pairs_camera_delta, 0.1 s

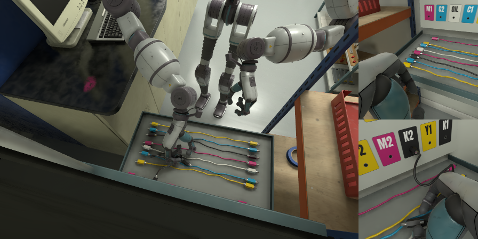R 22 159 729, 43 79 45, -85 52 -11, 14, tips 24 34 133, 26 82 135, 8 55 93. L 240 -50 792, -34 61 71, -45 -77 45, 17, tips 24 -32 133, 25 -84 135, 9 -55 93. Base. Camera 1539, -7 -46 -88

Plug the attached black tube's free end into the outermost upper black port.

R: position x=-2 y=-5 z=+4 rotation rx=+6.5 ry=-0.2 rz=-1.5 grip=-1 thumb thumb_x=+0 thumb_y=+0 thumb_z=+1 index index_x=+0 index_y=+0 index_z=+0 middle middle_x=+0 middle_y=+0 middle_z=+0 | L: position x=+0 y=+0 z=+1 rotation rx=+0.1 ry=+0.0 rz=+0.0 thumb thumb_x=+0 thumb_y=+0 thumb_z=+0 index index_x=+0 index_y=+0 index_z=+0 middle middle_x=+0 middle_y=+0 middle_z=+0 | base forward=+0 left=+0 turn_left=+0.0
